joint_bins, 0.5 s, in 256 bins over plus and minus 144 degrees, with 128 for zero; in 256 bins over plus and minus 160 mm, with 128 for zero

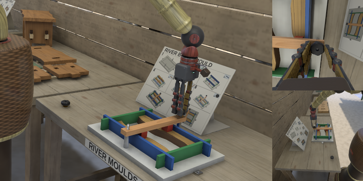R joints 42 52 26 54 0 48 -135, 585 -498 963, 0 0 -100, 100 6 0, 37. Torso joints 419. Base. Camera -473 -1311 1464, 67 67 -32, 73 -67 10

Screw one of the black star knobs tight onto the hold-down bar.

128 128 128 128 128 128 182 64 128 128 128 128
